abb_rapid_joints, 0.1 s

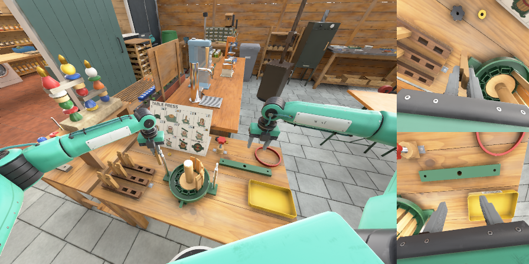R joints 101 74 -107 118 -90 83 -112, 482 -391 221, 0 0 -100, -41 -91 0, 60. L joints 79 27 -86 93 80 -89 58, 606 85 169, 0 -1 -100, -13 -99 1, 13. Torso joints 677. Base. Camera 137 -21 694, 72 -17 -67, -23 -97 0
T_ROB_R: MoveAbsJ [101.3,73.9,-107.0,118.1,-90.3,83.1,-112.3], vmax, fine, tool0;
T_ROB_R: g_MoveTo 60.4;
T_ROB_L: MoveAbsJ [78.7,27.2,-85.9,92.7,79.8,-89.0,57.9], vmax, fine, tool0;
T_ROB_L: g_MoveTo 13.2;
Set_torso [676.7];
Set_base [0.0,0.0,0.0];

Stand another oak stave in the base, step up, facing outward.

T_ROB_R: MoveAbsJ [101.1,73.9,-107.0,118.1,-90.4,82.9,-112.2], vmax, fine, tool0;
T_ROB_L: MoveAbsJ [79.4,23.9,-87.0,92.6,79.9,-88.4,43.7], vmax, fine, tool0;
T_ROB_L: g_MoveTo 6.2;
Set_torso [678.3];
Set_base [0.1,-0.2,0.0];
